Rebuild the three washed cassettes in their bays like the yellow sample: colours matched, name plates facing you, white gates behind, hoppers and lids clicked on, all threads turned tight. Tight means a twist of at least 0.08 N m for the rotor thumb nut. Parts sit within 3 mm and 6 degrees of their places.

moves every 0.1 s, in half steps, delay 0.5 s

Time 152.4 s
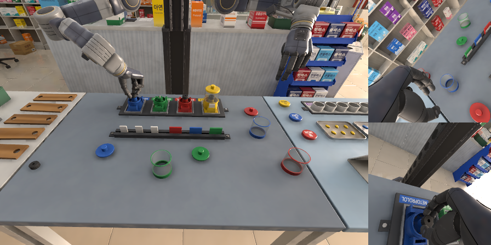C540 R447593407499600500555500583018t515532624i524563625m506565625r490540561l479540555e378534434 L584561390499600500535500594029t515475625i523431626m506431625r490460566l479461560e617520488

R498504500498604500500m500490496r499501499l500501499
R498504502500598500500t501515495m500491497e496524580
R496504500500590500500t500512496i498494498m500494498r500501499l500501499e512548566
R498504500500588502500t500510497i499495498m500495498r500501499
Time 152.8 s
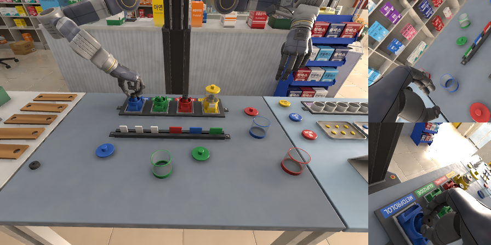C540 R447593407499600501598500522017t515532624i524563625m506565625r491541558l479540552e368537455 L583561390499600500535500594029t515475625i523431626m506431625r490460566l479461560e617520487

R498504502500590502500t499509497i499496498r500501499e540584538
R496504500498596502500
R496502500500602502500t501513496i499494499m500493498
R496502500500598502500t502518494i498492498m500492497
